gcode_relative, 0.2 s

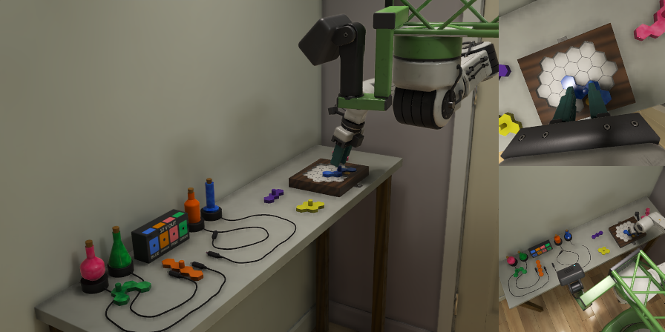R 633 -383 871, 33 -11 -94, -32 -95 0, 26. Base. Camera 142 1310 1484, 40 -85 -34, -91 -42 -4

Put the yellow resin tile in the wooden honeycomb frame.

G91 G1 X-0.3 Y40.1 Z6.7 A0.1 B0.4 C-0.1 S46.1
